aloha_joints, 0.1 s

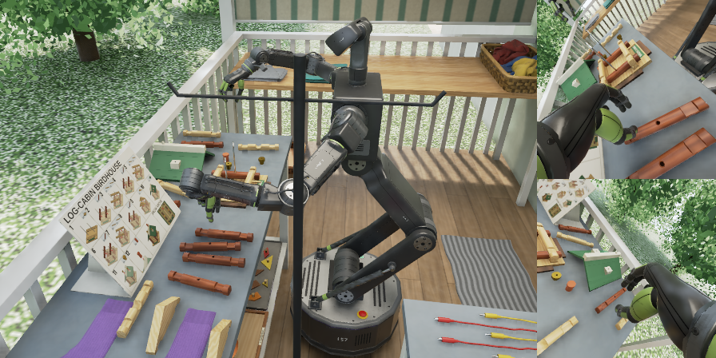R joints 84 61 -68 103 84 -56 9, 550 -218 234, 19 15 -97, 81 54 24, 36, tips 15 21 125, 24 72 125, 7 73 125, -10 41 66, -21 39 60. L joints 50 56 -29 67 98 -103 -84, 467 410 81, 0 -1 -100, -2 100 -1, 36, tips 15 -21 124, 23 -73 125, 6 -72 125, -10 -40 66, -21 -39 60. Torso joints 385. Base. Camera 60 1535 942, 16 -83 -53, -98 -17 -3
[0.873, 0.976, -0.508, 1.165, 1.712, -1.794, -1.471, 0.38, 0.015, -0.021, 0.124, 0.023, -0.073, 0.125, 0.006, -0.072, 0.125, -0.010, -0.040, 0.066, -0.021, -0.039, 0.060, 1.462, 1.058, -1.181, 1.794, 1.466, -0.985, 0.163, 0.37, 0.015, 0.021, 0.125, 0.024, 0.072, 0.125, 0.007, 0.073, 0.125, -0.010, 0.041, 0.066, -0.021, 0.039, 0.060, 0.385, 0.000, 0.000, 0.000]

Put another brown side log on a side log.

[0.878, 0.983, -0.516, 1.090, 1.694, -1.823, -1.581, 0.37, 0.015, -0.021, 0.124, 0.023, -0.073, 0.125, 0.006, -0.072, 0.125, -0.010, -0.040, 0.066, -0.021, -0.039, 0.059, 1.462, 1.058, -1.181, 1.794, 1.466, -0.985, 0.163, 0.38, 0.015, 0.022, 0.125, 0.024, 0.072, 0.125, 0.006, 0.073, 0.125, -0.010, 0.041, 0.065, -0.021, 0.039, 0.060, 0.385, 0.000, 0.000, 0.000]
